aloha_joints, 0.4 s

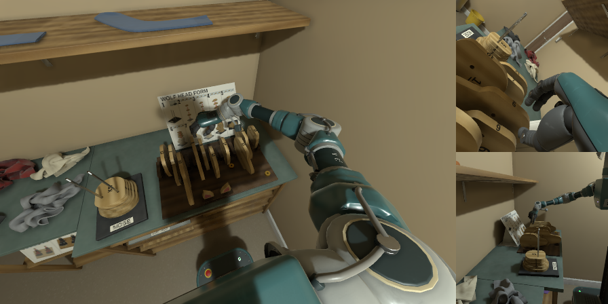R joints 65 39 -77 66 136 -54 -94, 630 -75 196, 20 40 -90, 0 91 41, 33, tips 15 23 124, 24 71 125, 6 71 125, -10 40 66, -21 39 60. Torso joints 807. Base. Head -20 53. Camera 124 -29 719, 56 -20 -80, -34 -94 0
[1.137, 0.686, -1.336, 1.148, 2.374, -0.934, -1.639, 0.34, 0.015, 0.023, 0.124, 0.024, 0.071, 0.125, 0.006, 0.071, 0.125, -0.010, 0.040, 0.066, -0.021, 0.039, 0.060, 0.807, 0.000, 0.000, 0.000, -0.351, 0.930]

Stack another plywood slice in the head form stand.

[1.089, 0.665, -1.316, 1.103, 2.373, -0.941, -1.691, 0.35, 0.015, 0.023, 0.124, 0.024, 0.071, 0.125, 0.006, 0.071, 0.125, -0.010, 0.040, 0.067, -0.021, 0.039, 0.060, 0.807, 0.000, 0.000, 0.000, -0.350, 0.929]
